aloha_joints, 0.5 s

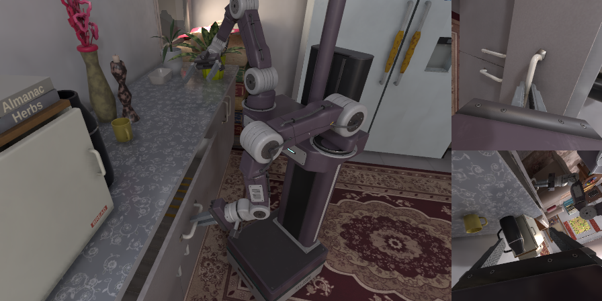R joints 92 23 117 48 93 45, 248 -383 457, 77 51 -39, -47 86 21, 110. L joints -7 87 106 145 70 -98, 483 -7 76, 61 -62 -50, 35 -36 87, 13. Torso joints 681. Camera 737 564 819, -46 -68 -57, -83 56 1
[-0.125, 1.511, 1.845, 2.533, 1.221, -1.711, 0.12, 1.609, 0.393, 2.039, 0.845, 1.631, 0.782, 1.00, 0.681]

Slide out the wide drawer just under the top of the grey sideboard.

[0.192, 1.560, 2.066, 2.309, 1.348, -1.979, 0.00, 1.607, 0.396, 2.037, 0.846, 1.629, 0.783, 1.00, 0.681]
